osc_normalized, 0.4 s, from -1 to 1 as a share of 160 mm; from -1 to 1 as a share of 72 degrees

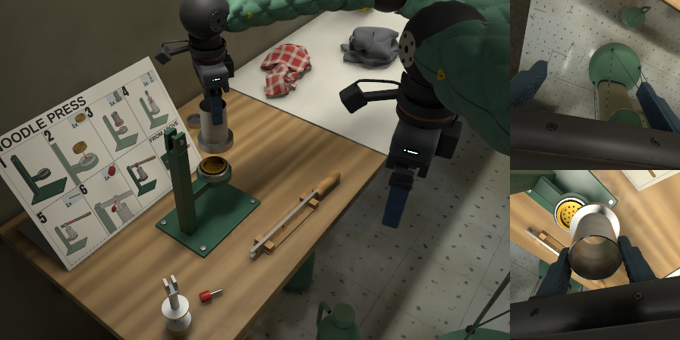R 851 114 253, -1 -1 -100, 68 -73 0, 55. L 445 312 376, 0 0 -100, 0 -100 0, 110. Base. Camera 433 799 821, 31 -66 -68, -91 -42 0

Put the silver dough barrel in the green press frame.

[-0.073, 0.212, -0.099, 0.002, 0.000, 0.022, 0.16, 0.000, -0.002, 0.001, 0.000, 0.000, 0.000, -1.00, 0.000, 0.000, 0.000]
